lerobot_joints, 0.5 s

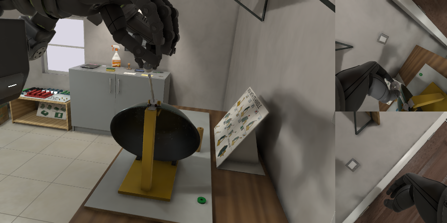R joints 69 55 -34 113 39 -73 40, 604 -283 508, 63 0 -78, 78 0 63, 10, tips 13 28 104, 17 51 106, 3 51 105, -10 51 102, -23 53 92. L joints 143 0 -126 86 105 -75 65, 531 9 445, -2 39 -92, -100 -4 0, 10, tips 13 -22 105, 13 -52 106, 6 -38 54, -9 -36 48, -18 -35 44. Torso joints 784. Base. Camera 654 -575 538, -11 94 -33, 99 15 8
{"right_j1.pos": 69.1, "right_j2.pos": 54.9, "right_j3.pos": -34.3, "right_j4.pos": 112.7, "right_j5.pos": 38.9, "right_j6.pos": -72.9, "right_j7.pos": 39.9, "right_grip.pos": 13, "right_thumb_x.pos": 12.6, "right_thumb_y.pos": 28.0, "right_thumb_z.pos": 104.2, "right_index_x.pos": 17.4, "right_index_y.pos": 50.9, "right_index_z.pos": 105.6, "right_middle_x.pos": 3.0, "right_middle_y.pos": 51.2, "right_middle_z.pos": 104.9, "right_ring_x.pos": -10.1, "right_ring_y.pos": 51.2, "right_ring_z.pos": 102.4, "right_little_x.pos": -23.4, "right_little_y.pos": 52.7, "right_little_z.pos": 91.7, "left_j1.pos": 142.9, "left_j2.pos": -0.2, "left_j3.pos": -125.9, "left_j4.pos": 86.2, "left_j5.pos": 105.0, "left_j6.pos": -75.5, "left_j7.pos": 65.3, "left_grip.pos": 13, "left_thumb_x.pos": 13.4, "left_thumb_y.pos": -21.9, "left_thumb_z.pos": 104.7, "left_index_x.pos": 12.8, "left_index_y.pos": -51.9, "left_index_z.pos": 105.9, "left_middle_x.pos": 5.8, "left_middle_y.pos": -37.5, "left_middle_z.pos": 53.9, "left_ring_x.pos": -8.7, "left_ring_y.pos": -35.7, "left_ring_z.pos": 48.3, "left_little_x.pos": -18.1, "left_little_y.pos": -34.9, "left_little_z.pos": 44.0, "t1.pos": 784.0, "forward.pos": 0.0, "left.pos": 0.0, "turn_left.pos": 0.0}

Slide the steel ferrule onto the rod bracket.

{"right_j1.pos": 68.9, "right_j2.pos": 55.0, "right_j3.pos": -34.2, "right_j4.pos": 112.7, "right_j5.pos": 39.0, "right_j6.pos": -72.7, "right_j7.pos": 39.9, "right_grip.pos": 13, "right_thumb_x.pos": 12.6, "right_thumb_y.pos": 27.8, "right_thumb_z.pos": 104.3, "right_index_x.pos": 17.4, "right_index_y.pos": 51.3, "right_index_z.pos": 105.6, "right_middle_x.pos": 3.0, "right_middle_y.pos": 51.3, "right_middle_z.pos": 104.8, "right_ring_x.pos": -10.1, "right_ring_y.pos": 50.7, "right_ring_z.pos": 102.4, "right_little_x.pos": -23.3, "right_little_y.pos": 53.1, "right_little_z.pos": 91.7, "left_j1.pos": 143.0, "left_j2.pos": -1.6, "left_j3.pos": -127.8, "left_j4.pos": 87.3, "left_j5.pos": 105.1, "left_j6.pos": -73.9, "left_j7.pos": 66.6, "left_grip.pos": 0, "left_thumb_x.pos": 13.3, "left_thumb_y.pos": -27.3, "left_thumb_z.pos": 103.7, "left_index_x.pos": 13.8, "left_index_y.pos": -45.9, "left_index_z.pos": 103.9, "left_middle_x.pos": 5.8, "left_middle_y.pos": -36.9, "left_middle_z.pos": 56.0, "left_ring_x.pos": -8.2, "left_ring_y.pos": -34.9, "left_ring_z.pos": 49.8, "left_little_x.pos": -18.2, "left_little_y.pos": -34.7, "left_little_z.pos": 44.5, "t1.pos": 784.4, "forward.pos": -0.1, "left.pos": -0.2, "turn_left.pos": 0.0}
